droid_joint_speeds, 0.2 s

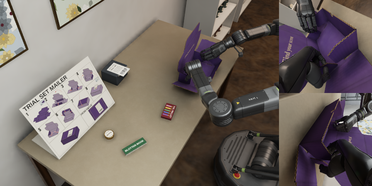R joints 57 48 -68 110 40 -35 -35, 546 -111 59, 77 -4 -64, 5 100 0, 31, tips 15 25 124, 21 70 125, 4 72 125, -12 74 122, -28 75 109. L joints 69 41 -71 90 84 -51 -52, 557 117 39, 35 2 -94, -7 100 -1, 0, tips 18 -36 106, 19 -50 108, 7 -45 63, -10 -42 56, -22 -42 51. Torso joints 243. Base. Camera 170 1196 1089, 38 -57 -73, -83 -55 0

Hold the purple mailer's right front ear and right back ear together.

[-0.06, -0.01, 0.00, 0.00, -0.15, 0.04, 0.05, 0.60, -0.001, -0.067, 0.013, 0.000, 0.036, 0.007, 0.000, 0.017, 0.010, 0.000, 0.000, 0.000, 0.000, 0.000, 0.000, 0.00, 0.00, 0.00, 0.00, 0.00, 0.00, 0.00, 1.00, 0.000, 0.000, 0.000, 0.000, 0.000, 0.000, 0.000, 0.000, 0.000, 0.000, 0.000, 0.000, 0.000, 0.000, 0.000, 0.000, 0.000, 0.000, 0.00]
